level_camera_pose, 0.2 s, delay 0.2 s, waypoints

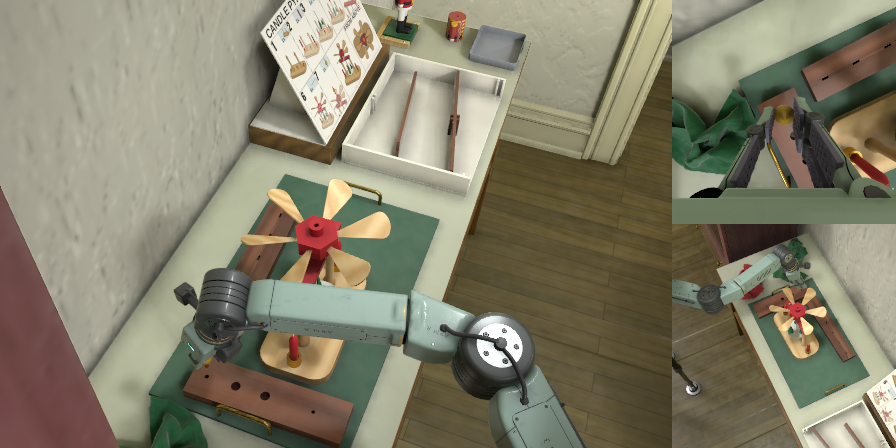R -186 1026 623, -23 94 23, 71 0 70, 23. Base. Camera 1910, 2 75 66, 100 -3 0
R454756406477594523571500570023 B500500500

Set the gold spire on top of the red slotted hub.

R460736409477594523571500570001
